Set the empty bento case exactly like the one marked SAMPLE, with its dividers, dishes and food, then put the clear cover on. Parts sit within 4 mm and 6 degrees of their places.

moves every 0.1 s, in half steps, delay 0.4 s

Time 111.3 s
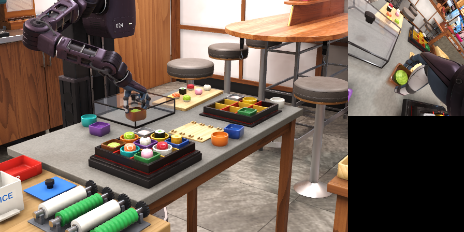C519 R468632647500600500581500558053t512505604i520571605m505571605r492535548l482534544e389568641

R613498582502488499500e621530520
R611498581502488499500t502514500r500501499l500501499
R612500583499488498500
R611498581499488498500
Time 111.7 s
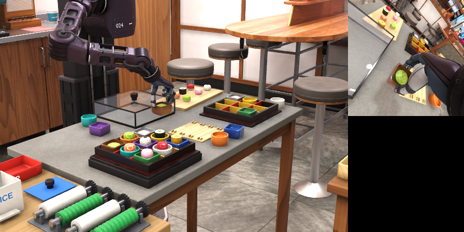C519 R491632663500600500576501565053t512505604i520571605m505571605r492535548l482534544e410576639

R611498579499488498500
R608498578500490500500
R594502569500492500500
R581502560500492497500
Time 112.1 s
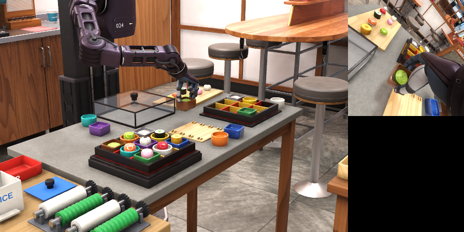C519 R513632678499600500570500571053t513505605i520571605m505571605r492535547l482535543e435581645

R555506539500494497500
R532510525499496498500
R513508512
hold
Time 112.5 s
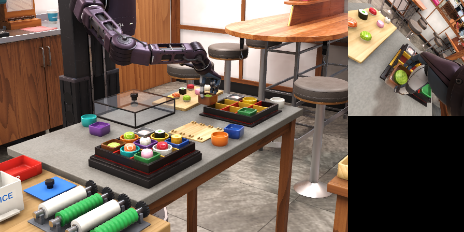C519 R534633693499600500565501576053t513505605i520571605m505571605r492536547l482535543e457582658

hold
hold
hold
hold
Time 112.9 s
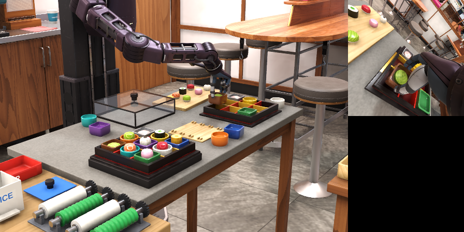C519 R542634699499600500562500578053t513505605i520571605m505571605r492536547l482535543e466582666

R497498503t500514499m499495499r499501500
hold
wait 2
R498510501502500499500
R498520501e500506503
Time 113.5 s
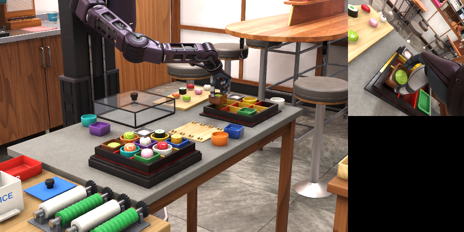C519 R542634699500600500562500578053t513505605i520571605m505571605r491536547l482535543e466582666

R500530503e501508507
R500532503
R500532503
R500526503500502500500
R500518503
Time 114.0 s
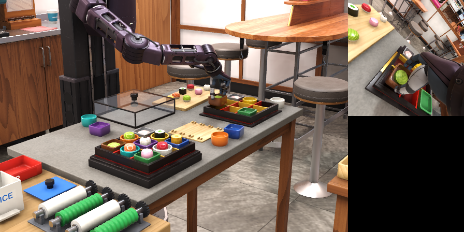C519 R542637699500600501562499578053t513505605i520571605m505571605r491536547l482535543e465583666

R498510501
hold
hold
R498502501t500510500i500494500m500496500
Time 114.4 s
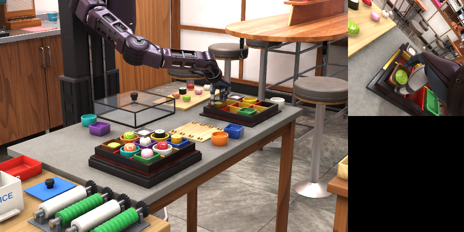C519 R542643699500600501563499578053t513505605i520571605m505571605r491536547l482535543e466586668

Rt500503500i500498500m500498500
Rt500499500i500501500m500501500
Rt500497500i500503500m500503500
Rt500495500i500505500m500505500
R500500503i500506500m500505500r500498502l500499503
Rt500499500i500504500m500504500r500499503
Rr500498505l501498505
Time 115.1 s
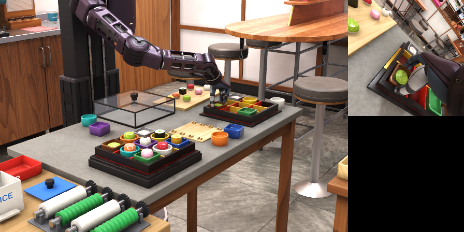C519 R542644699500600501563499578056t513504604i520572605m505572605r491536547l482535543e466586669

R500496503r500500504l500500503
R500482503r500500502l500500503
R494466500r500500502
R469450495500498500500
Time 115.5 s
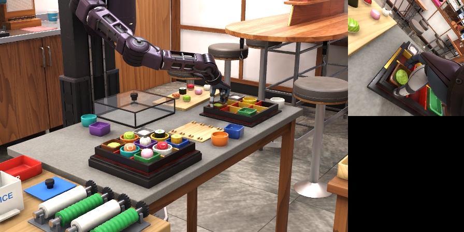C519 R542644699500600501563499578066t513500604i520578605m505578605r491535549l481534545e466586669

R437446486r500500502l501500501
R401460477500498500500
R376480473500496500500r500500501
R362494472l500499501e382496428
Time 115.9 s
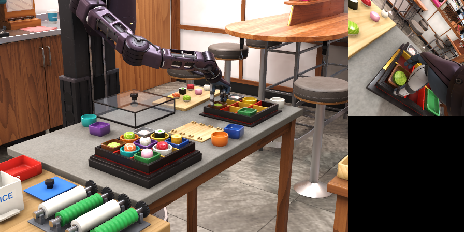C519 R542641699500600501563499578065t513500604i520578605m505578605r491534553l481533549e465585668

R360500470501496502500
R360500470500494503500
R362502472
R362502472500494503500
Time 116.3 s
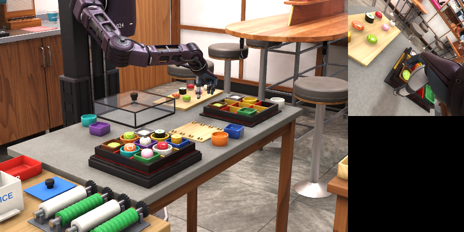C519 R525634695501600500562499579065t513500604i520578605m505579605r491534555l482533550e450584653

R360502470
R360500470501496502500
R363500471500496500500
R363500471500494500500
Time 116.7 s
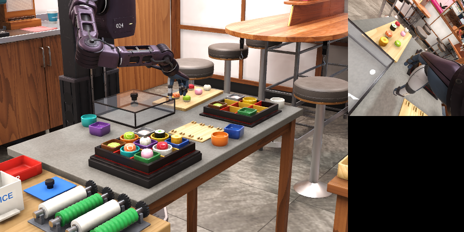C519 R498633689501600500559500581065t513500604i520578605m505579605r491534555l482532550e426582643

R363502471
R363500471500496503500
R365500469500496503500
R365502469500494503500
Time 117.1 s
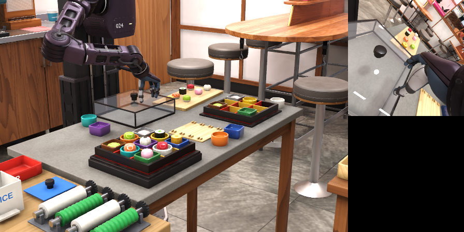C519 R471633682501600500557499582065t513500604i520578605m505579605r491534555l482532550e399574640

R370508472
R388520475498496501500
R414532480
R453538488
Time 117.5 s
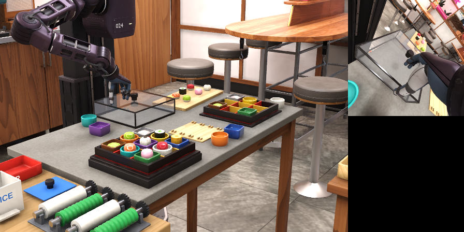C519 R444633676501600500555500584065t513500604i520578605m505579605r491534555l482532550e376559645

R482534494500498500500
R500522500
hold
hold
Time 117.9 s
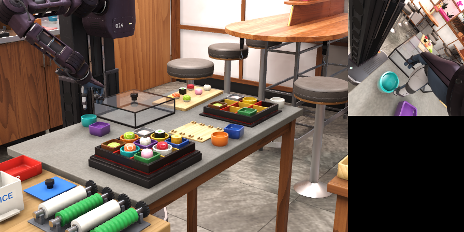C519 R421637671500600500553500585065t513500604i520578605m505579605r491534555l482532550e365546651

hold
hold
hold
hold
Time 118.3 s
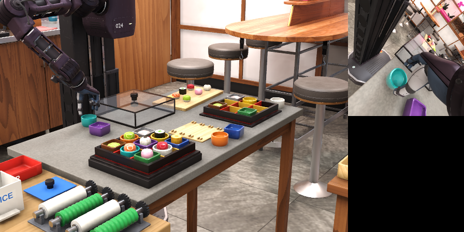C519 R419642670500600500552500585065t513500604i520578605m505579605r491534555l482532550e366548650

R506500500
hold
R503500500
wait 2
R501512502
R503524503
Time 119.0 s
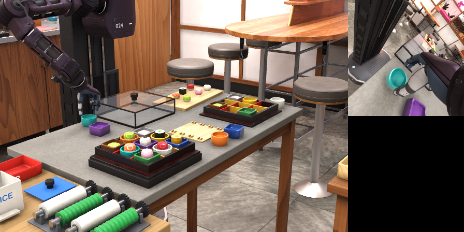C519 R419642670500600500552500585065t513500604i520578605m505579605r491534555l482532550e366548650

R503528503
R501524502
R501514502
R501506502
hold
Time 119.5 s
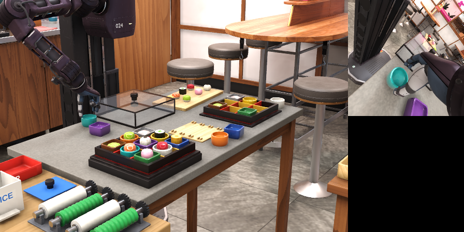C519 R419644670500600500552500585065t513500604i520578605m505579605r491534555l482532550e367550650

hold
Rt500505500i500496500m500495500
hold
Rt500505500i500496500m500495500
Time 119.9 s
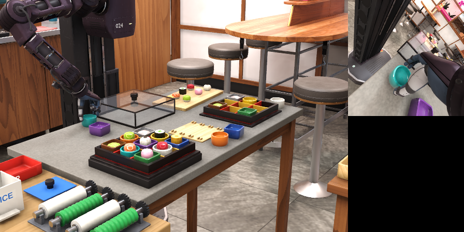C519 R419647670500600500552500585065t513500604i520578605m505579605r491534555l482532550e368552649

Rt500505500i500496500m500495500
Rt500505500i500496500m500495500
Rt500499500i500496500m501500500
Rt500503500i499499500m500499500
Rt500509500i499498500m500497499r500500499l501501498
Rt501514499i499496500m500494499r500500498
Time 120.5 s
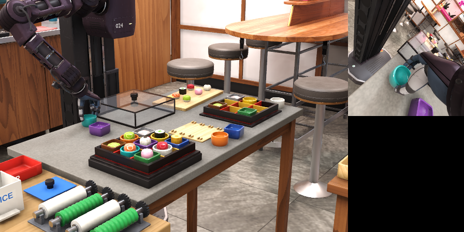C519 R419647670500600500552500585054t513506604i520573605m505572605r491534555l482532550e368552649

Ri500495500l501500498
R503496503t500513499i500493500m500493499r500500498l501500498
R503482503r500500498
R501462502r500500498l500500498
